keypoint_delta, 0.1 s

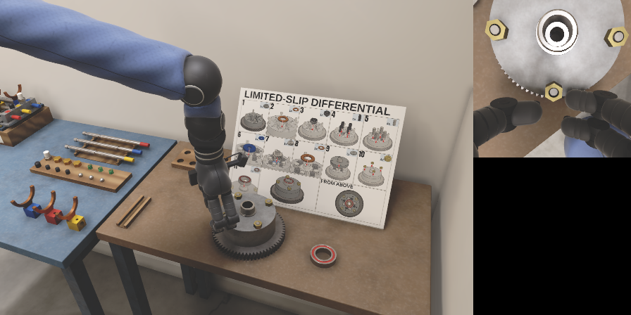R -80 644 679, 1 100 0, 38 0 -92, 20, tips 0 -21 158, 15 22 160, -15 20 160. Base. Camera 1524, -3 57 82, 100 6 0

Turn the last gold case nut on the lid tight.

R519501493501500495497500503t500500500i500497499m500500500 B500500501
